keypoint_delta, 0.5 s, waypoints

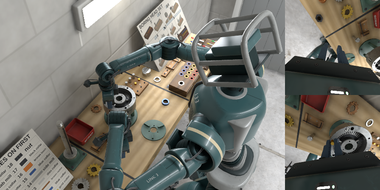R -154 1050 849, 1 100 0, -14 0 99, 12. L -87 1018 589, 0 100 1, -25 -1 97, 30. Base. Camera 1219, 0 76 65, 100 0 0

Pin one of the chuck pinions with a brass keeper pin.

R500509500498500511501499489 L500500500 B500500500
